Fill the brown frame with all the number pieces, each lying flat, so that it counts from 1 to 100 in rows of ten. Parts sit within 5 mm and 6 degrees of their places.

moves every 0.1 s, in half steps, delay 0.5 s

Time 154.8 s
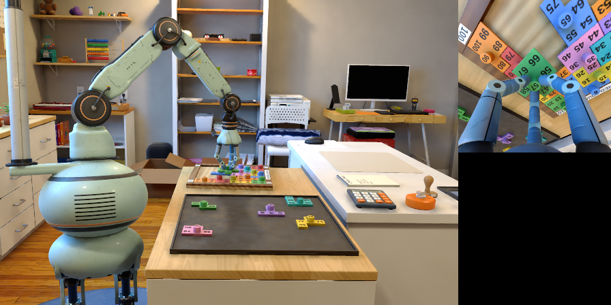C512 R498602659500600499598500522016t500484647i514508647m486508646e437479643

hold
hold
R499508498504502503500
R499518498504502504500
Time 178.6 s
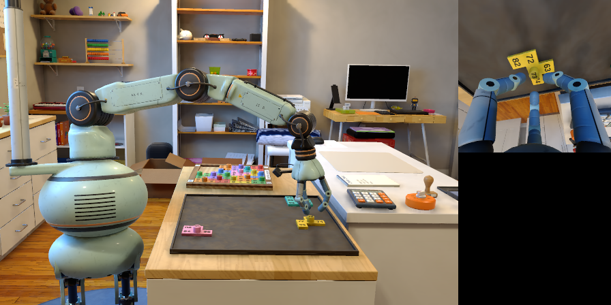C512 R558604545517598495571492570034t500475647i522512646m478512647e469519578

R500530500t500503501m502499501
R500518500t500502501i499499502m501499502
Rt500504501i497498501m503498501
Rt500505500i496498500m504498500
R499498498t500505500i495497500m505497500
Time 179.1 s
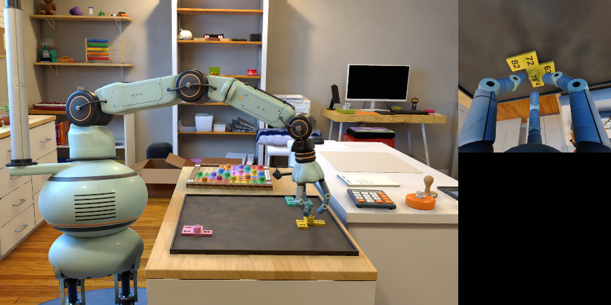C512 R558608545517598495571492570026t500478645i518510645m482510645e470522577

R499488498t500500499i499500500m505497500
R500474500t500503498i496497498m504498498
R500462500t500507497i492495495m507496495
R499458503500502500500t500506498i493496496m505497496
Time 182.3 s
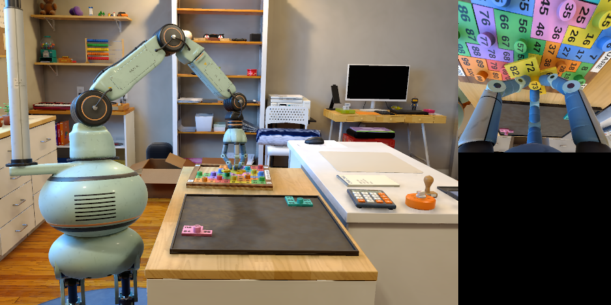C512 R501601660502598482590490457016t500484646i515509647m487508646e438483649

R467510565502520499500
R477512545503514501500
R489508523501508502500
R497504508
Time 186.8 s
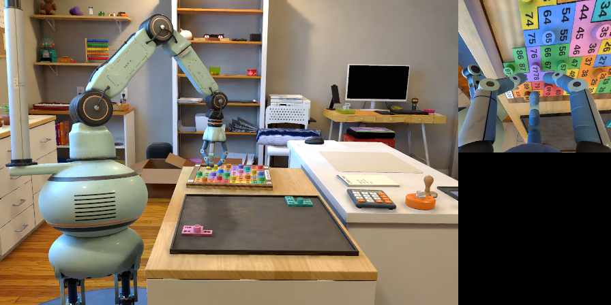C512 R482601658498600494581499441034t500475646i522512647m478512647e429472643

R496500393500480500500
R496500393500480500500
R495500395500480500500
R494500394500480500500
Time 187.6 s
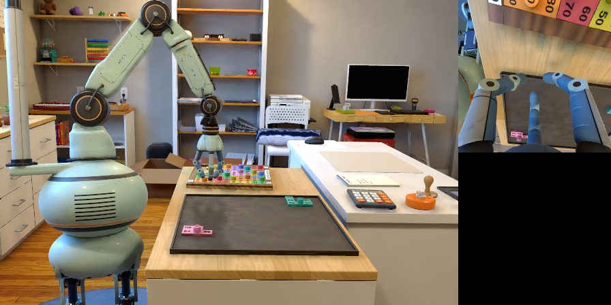C512 R480600611499600496594499467034t500475646i522512647m478512647e433465620

R496502393500480500500
R496500393500480500500
R496500393500480500500
R496500393500480500500
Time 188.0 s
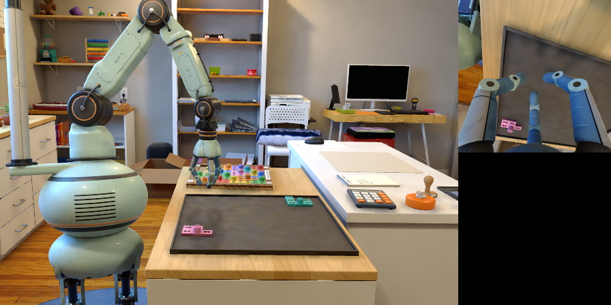C512 R479600588500600498598499482034t500475646i522512647m478512647e435465606

R496502393500480500500
R498502392500480500500
R496504397498480501500
R497506403498482501500
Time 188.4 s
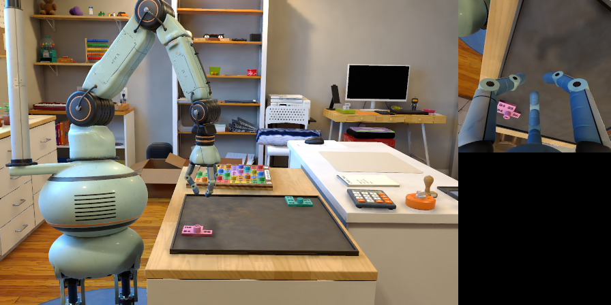C512 R477600564501600499600499497034t500475646i522512647m478512647e437466590

R498512419500486500500
R499518438500490500500
R498516465498494501500
hold
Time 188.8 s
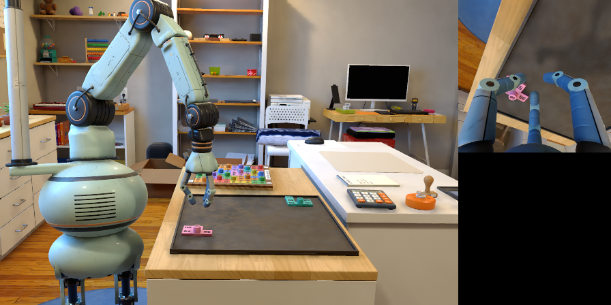C512 R477601543501600500599499510034t500475646i522512647m478512647e436469578

hold
R500500500
hold
R499508498t500502500i497498499m503498499
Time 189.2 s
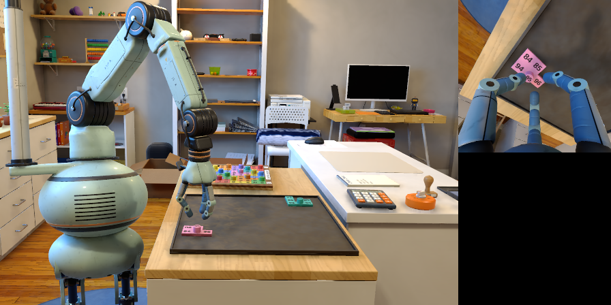C512 R476603525500600501598500521034t500475646i522512647m478512647e437474566

R496524497t500505498i493496497m507496497
R496534497t500504500i496498500m504498500
R499536498t500504501i497499501m502499501
R500526500m501499501
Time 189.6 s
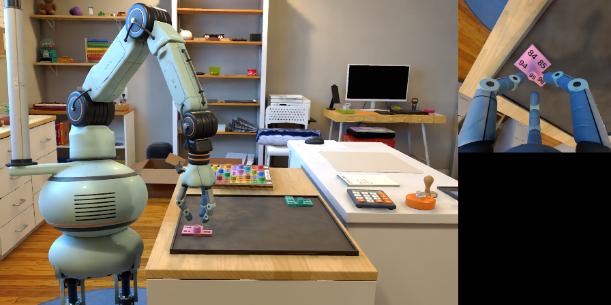C512 R476604523500600500597500522034t500475646i522512647m478512647e437475565

R500512500t500504500i497498500m503498500
Rt500505500i496497500m504498500
Rt500505500i496497500
R500492500t500499500i501500500m504498501
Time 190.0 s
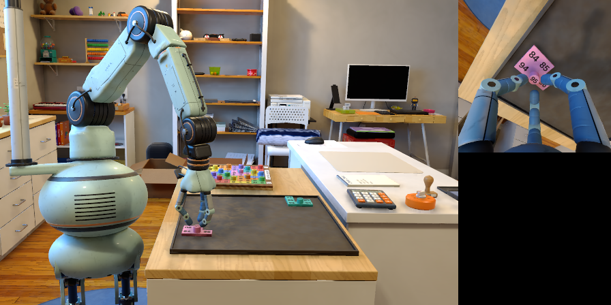C512 R475610523500600500598500522024t500479646i517510646m483510646e439479562

R500482500t500502499i498499499m501500500
R500470500t500506498i493496497m504498498
R500460500t500509497i490494496m506496496
R500460509500502500500t500506498i492495497m505497497
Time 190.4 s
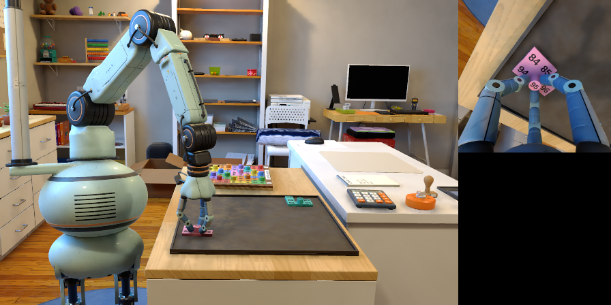C512 R475612523500600500598500522018t500483647i515509647m486508646e440480562

R498470528500508500500
R499480552500514500500
R498486572500522500500
R496492591500526500500
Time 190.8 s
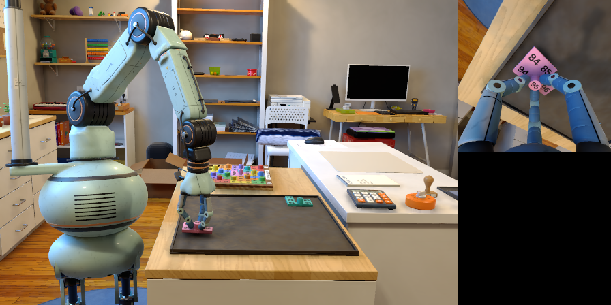C512 R475607523500600500598500522017t500484647i515509647m487508647e437476564

R494496601500528500500
R494500606503530501500t500506497i493494496m506497497
R496500605503530501500
R497500606500532500500t500507497i492493496m507496497
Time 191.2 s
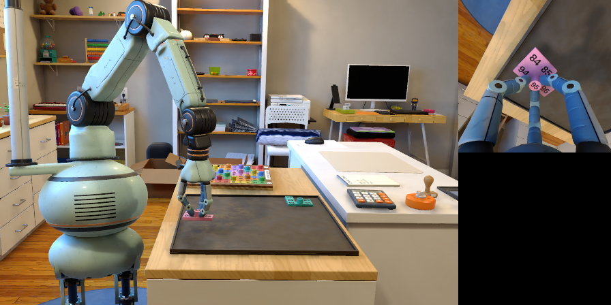C512 R475601531500600499599500514016t500484647i515509647m486508646e436471572

R494500606500532500500i492493495m507496496
R494500606502530499500i491493495m508496496
R494500606502530499500
R496500605503530501500
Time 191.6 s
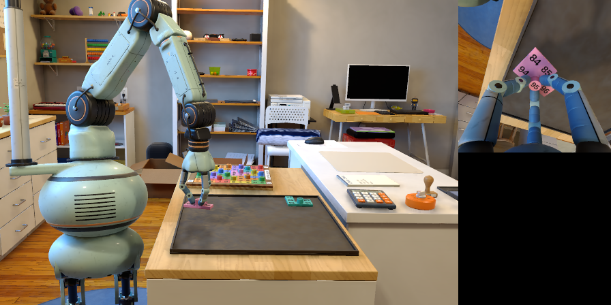C512 R474601553500600499600500492016t500484647i515509647m487508646e435466587

R497498606503530501500
R497498606502530499500
R497500606500532500500
R497500606501532502500
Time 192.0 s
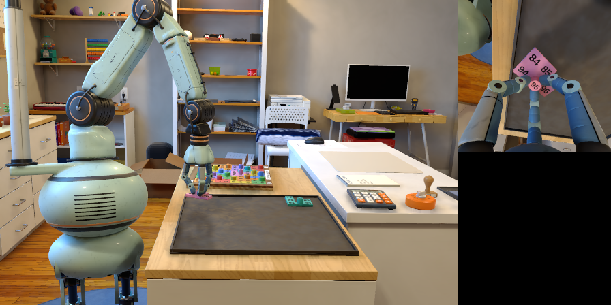C512 R473601577501600499595499469016t500484647i515509647m487508646e434463602

R497500606502530499500
R496500605502530499500
R497500606503530501500
R498498606503530501500
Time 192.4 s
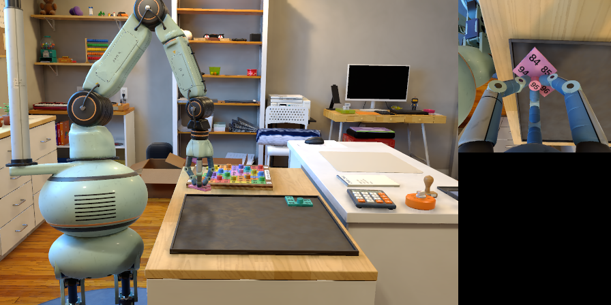C512 R472600600500600499586499448016t500484647i515509647m487508646e430463617

R498498606502530499500
R498500608502530499500
R498500608502532499500
R497500606500532500500
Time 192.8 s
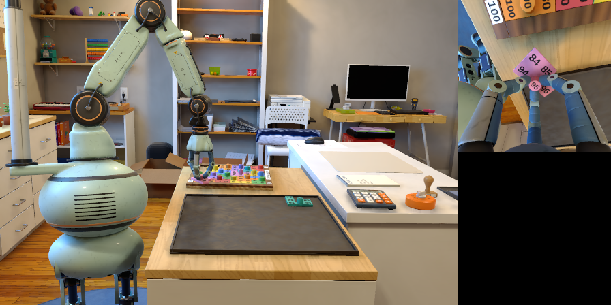C512 R471601623500600499571499430016t500484647i515509647m487508646e426464629

R497502606501530502500
R498504604502530499500
R499504597502528499500i492493496m506496497
R497508580502524499500t500506497i493494496m505497497
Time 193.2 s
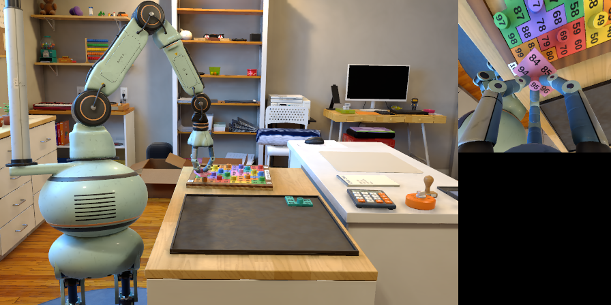C512 R470601647500600499553499415016t500484647i515509647m487508646e422466640

R498514559502518499500t500507497i492493496m506496497
R498512537503510501500i493494496m506497497
R501506515501504502500t500506498m505497498
hold
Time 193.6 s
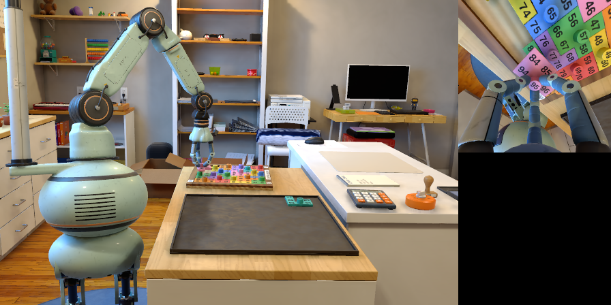C512 R470601670500600499532499405016t500484647i515509647m487508646e421471649

R500500500502500499500
Rt500506497i494494496
hold
R498500501502500499500
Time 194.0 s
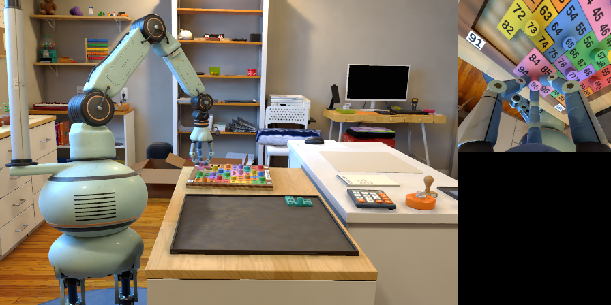C512 R469603681500600500522500402016t500484647i515509647m487508646e421474653

R497502504505500497500
R497506504507500496500
R499512503
R500518500
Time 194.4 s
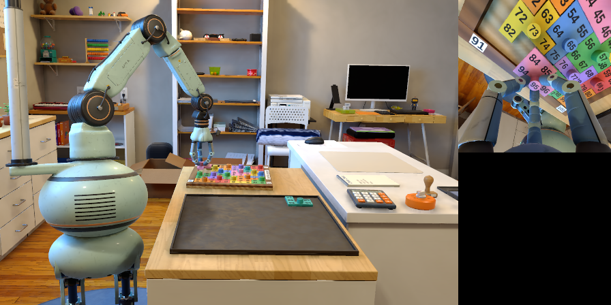C512 R469603681500600500521500402016t500484647i515509647m487507646e421474653

R500520500
R500516500
R500514500
R500514500
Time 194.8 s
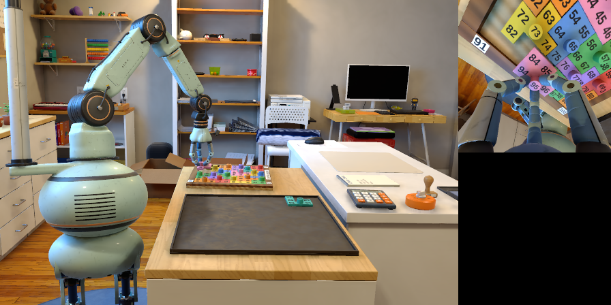C512 R469604682502600504521503402016t500484647i515508647m487507646e421474653

R499512498
R498510496
hold
hold
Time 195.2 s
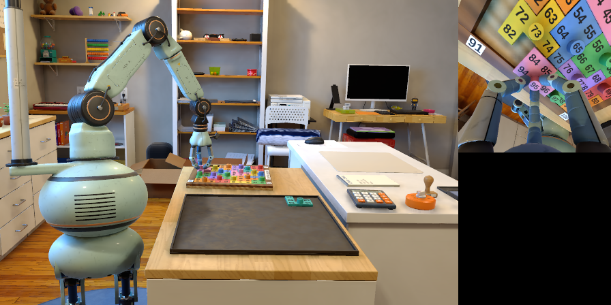C512 R469608682502600504521503402016t500484647i515508647m487507646e423476655

Rt500505498i495496498m504498498
Rt500502499i498499499m501499499
Rt500499500i501500500m499501500
Rt500497500i503501500m497502500
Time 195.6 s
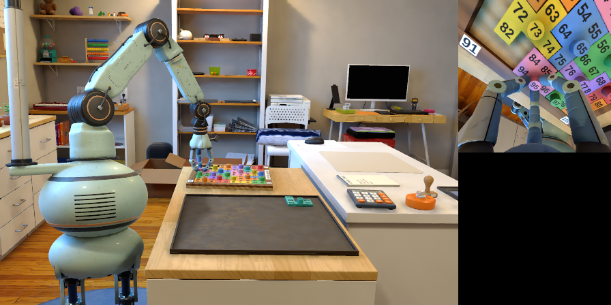C512 R469611681502600504521503402016t500484647i515508647m487507646e423477655

Rt500495500i504502500m496503500
Rt500495499i504503499m496503500
Rt500497500i502501500
hold
R500496500
R500480500t500501500i499500500
R504462498t500498500i502502500m497502501
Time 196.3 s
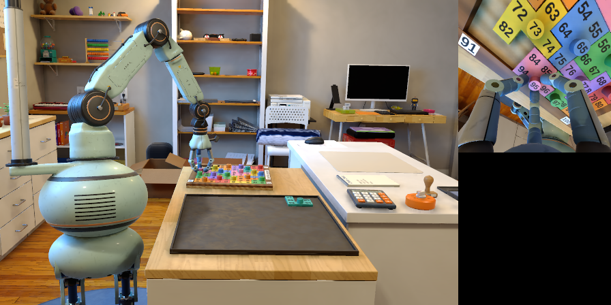C512 R469611681502600504521503402026t500478647i519511647m483510646e423477655

R513460487498494501500
R529468472498486501500i502501500m497501500
R546478453498480501500
R560484437497474499500
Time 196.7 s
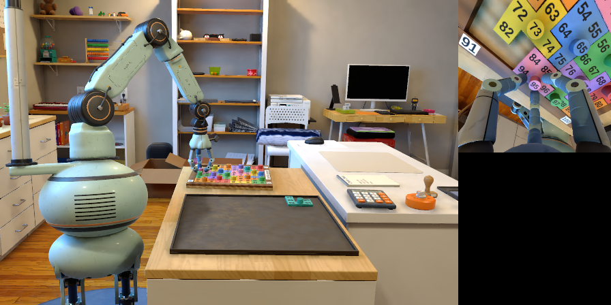C512 R469609681502600504521503402028t500477647i520511647m482511646e422476655

R571492427497470499500
R576498423497468499500
R577502420497466499500
R578502419497466499500
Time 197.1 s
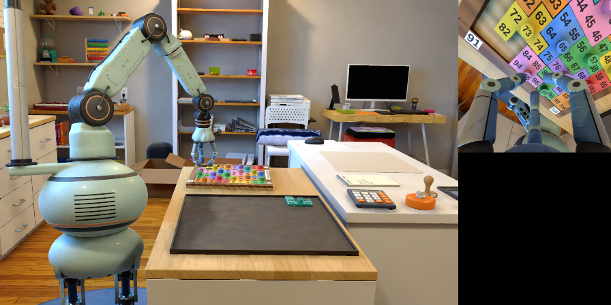C512 R475602675501600503530503405033t500475647i521512647m479512647e423473649

R578500419497466499500
R577500420496466497500
R577500420498466496500
R577500420498466496500
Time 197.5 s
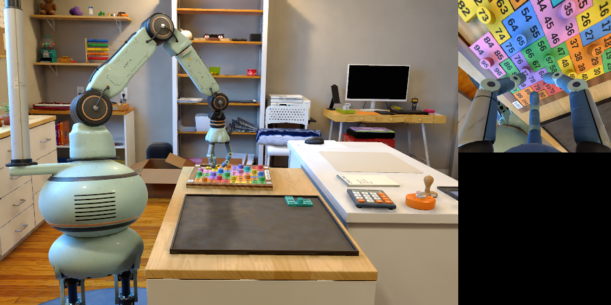C512 R491601658501600502552501415033t500475647i521512647m478512646e433474642

R578502419496466497500
R578502419496466497500
R578500419498466496500
R577500420499466498500
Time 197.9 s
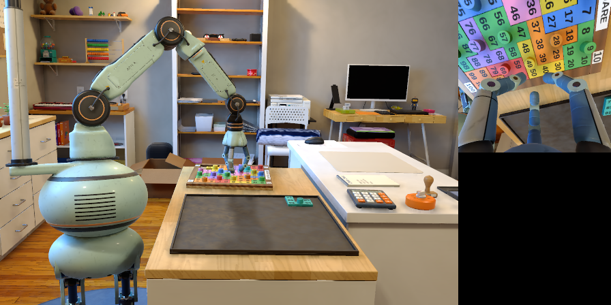C512 R507601641502600500572499431033t500475647i521512647m478512647e443479633

R577500420499466498500
R577502420498466496500
R578502419498466496500
R577504420498468496500
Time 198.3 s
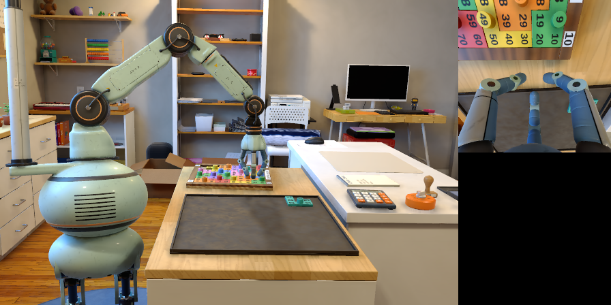C512 R525601622503600499588497452033t500475647i521512647m478512647e453485623

R573506426498470496500
R567510432498472496500
R551516446500476496500
R535518463500484496500
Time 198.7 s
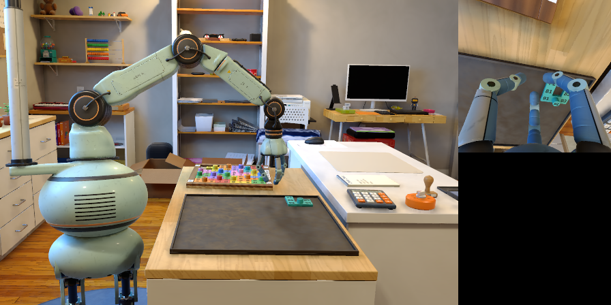C512 R541601604504600499597496476033t500475647i521512647m478512647e463496611

R518512482499492498500
R506504495
hold
hold
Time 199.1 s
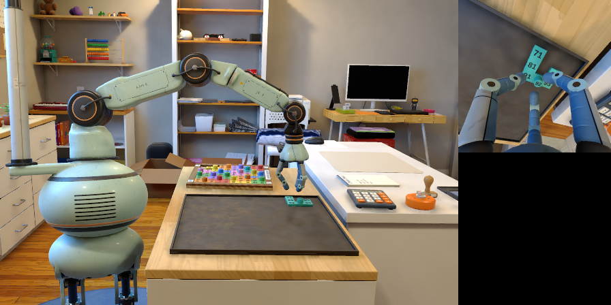C512 R555603590506600500600494497033t500475647i521512647m478512647e470511601

hold
R504514503t500502500i499499500m501500500
R504530504t500505498i494497498m505497498
R504536503t500506500i495497500m504498500
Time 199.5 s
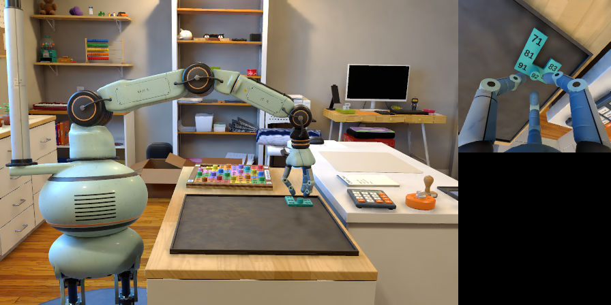C512 R558604587507600500600493500033t500475647i521512647m478512647e471516599

R500532500t500505500i496498500m503498500
R500518500t500504501i497498501m502499501
Rt500505500i496498500m503498500
Rt500501500i495497500m504498500
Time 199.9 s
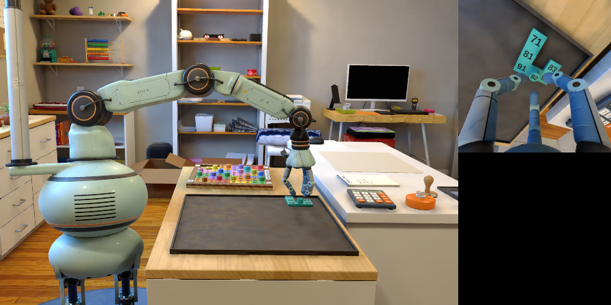C512 R558608588507600500600493500030t500477647i520511647m479512646e472518599

R500500500i500500499m504498500
R500490500m504498500
R500476500m504498500
R500462500t500504498i494496498m502499498
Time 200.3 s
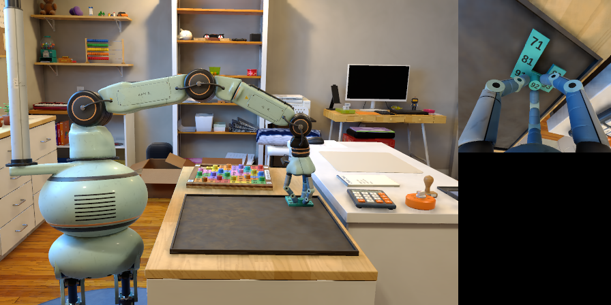C512 R558612588507600500600493500021t500483647i516509647m483510646e473521599

R498458501500502500500t500508497i489494496m505497497
R488466512500506500500i489493495m506496496
R477476529500512500500i492494496m506497497
R462484550500520500500t500505498i494495497m505498498
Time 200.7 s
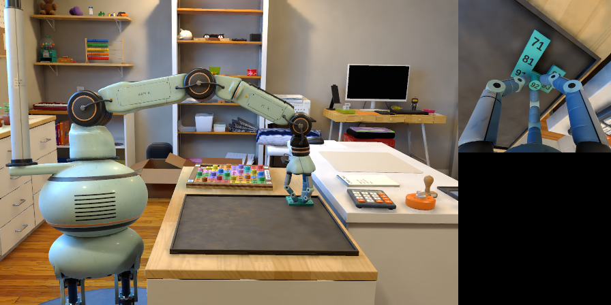C512 R558609588507600500600493500019t500482647i517510647m487508647e472519599

R450490565500526500500
R441494576500530500500
R436498583498534501500i493494496m506498497
R434500584499534503500i494494497m505498498
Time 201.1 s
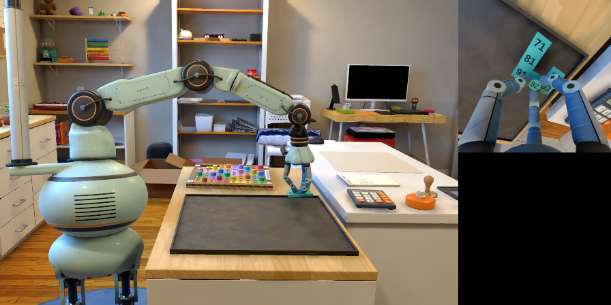C512 R556602591507600500600493495016t500484647i514509647m487507646e470511602

R436500583501534502500i493494496m506498497
R435498581500534500500i493495497m505498498
R434498584500534500500
R434500584501534502500
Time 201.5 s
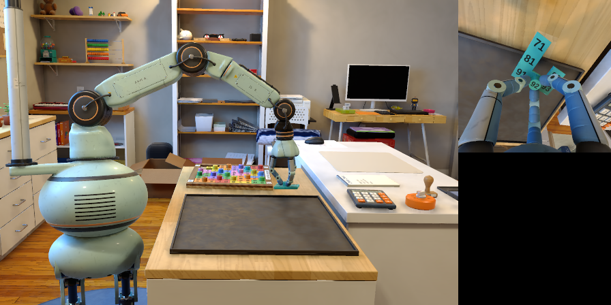C512 R543601607507600498596492473016t500484647i515509647m487507646e463497613

R436500583501534502500
R438500582500534500500
R436500583500534500500i493494496m506498497
R436498583501534502500m505499498
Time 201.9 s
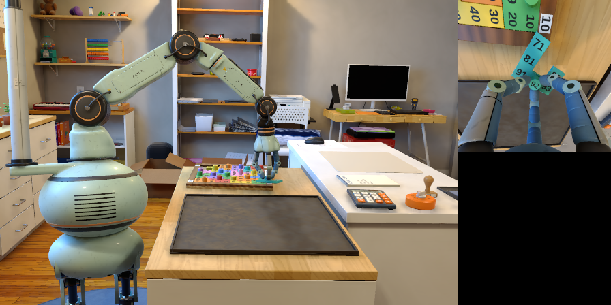C512 R529601625507600496586492450016t500484647i515509647m487507646e454488625

R435498581501534502500m506498497
R436500583500534500500m505499498
R436500583500534500500i493495497
R436500583501534502500
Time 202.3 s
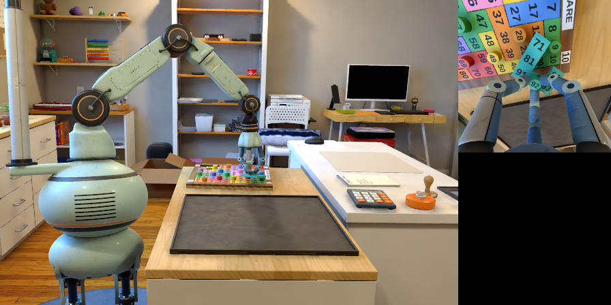C512 R515601644506600494570492429016t500484647i515509647m487508646e446483636

R436500583501534502500
R435500581500534500500
R434500584500534500500i493494496m504498498
R436500583501534502500
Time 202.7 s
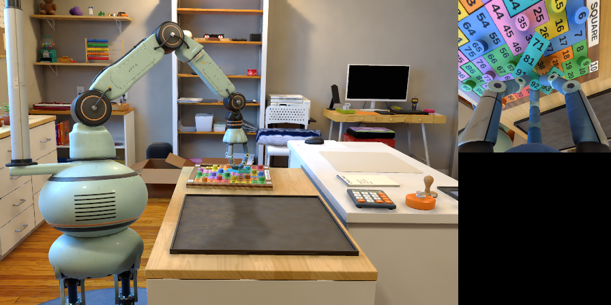C512 R501601662504600493550492414016t500484647i515509647m487508646e437480645

R438502582501534502500
R442504577500532500500m505498498
R445506569500528500500
R458510554502522499500
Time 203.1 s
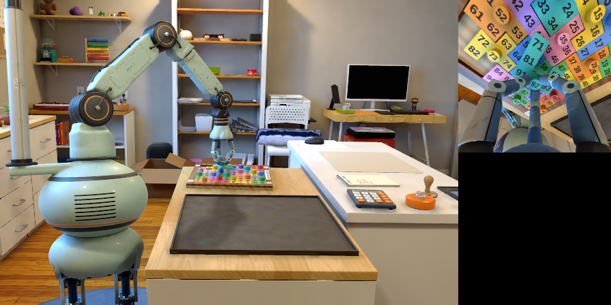C512 R487601680502600492526492404016t500484647i515509647m487508646e429480654

R471514536502516499500
R485508519501508502500
R496502506
hold
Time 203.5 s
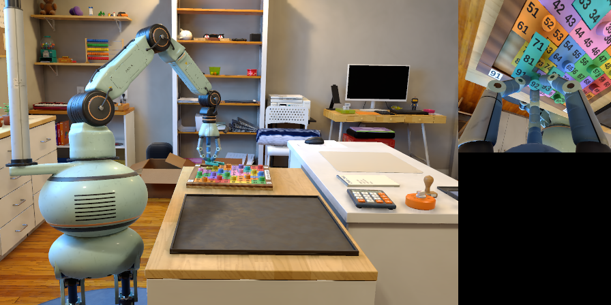C512 R474602697500600492503492400016t500484647i515509647m487508646e423482661

hold
R497500499505498491500
R497498499510496484500
R496496500511494481500
